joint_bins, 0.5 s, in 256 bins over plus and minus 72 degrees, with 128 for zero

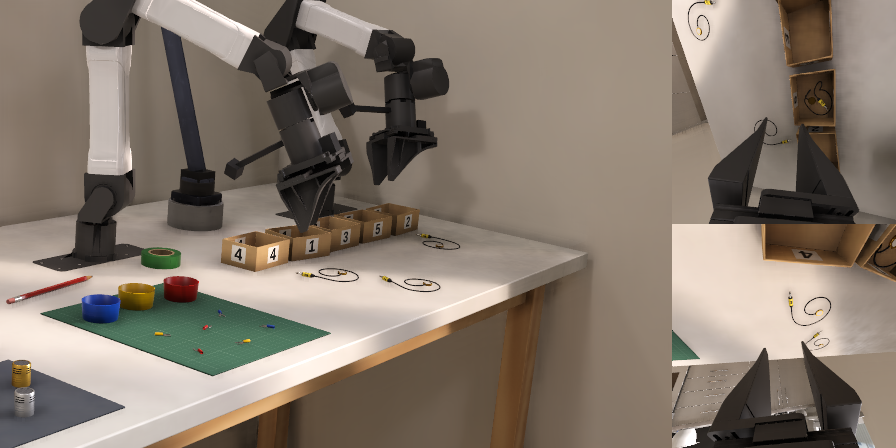R joints 30 -3 115 40 92 10, 345 -136 95, 42 20 -89, -34 94 5, 44. L joints 2 -29 132 58 77 71, 261 214 116, 30 -23 -92, -86 35 -37, 42. Camera 1324 -1507 471, -54 81 -22, 81 57 9

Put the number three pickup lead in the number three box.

137 154 111 131 130 134 150 94 130 122 136 122 105 153
